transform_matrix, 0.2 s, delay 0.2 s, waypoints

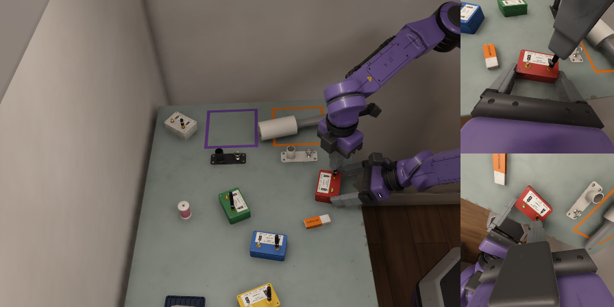R 586 -65 888, 0 0 -100, 67 -74 0, 0. L 575 -42 822, 85 -15 -51, -17 -98 -1, 79. Base. Camera 703 692 1815, 12 -64 -76, -99 -8 -8
right matrix: 0.739 0.674 0.003 0.586 0.674 -0.739 0.001 -0.065 0.004 0.001 -1.000 0.888; gripper: 0.000
left matrix: 0.500 -0.175 0.848 0.575 -0.095 -0.985 -0.147 -0.042 0.861 -0.006 -0.509 0.822; gripper: 0.079
base: 0.000 0.000 0.000

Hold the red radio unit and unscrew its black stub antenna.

right matrix: 0.729 0.685 0.004 0.586 0.685 -0.729 0.002 -0.064 0.004 0.001 -1.000 0.879
left matrix: 0.502 -0.166 0.849 0.574 -0.083 -0.986 -0.145 -0.042 0.861 0.002 -0.509 0.822; gripper: 0.069
base: 0.000 0.000 0.001
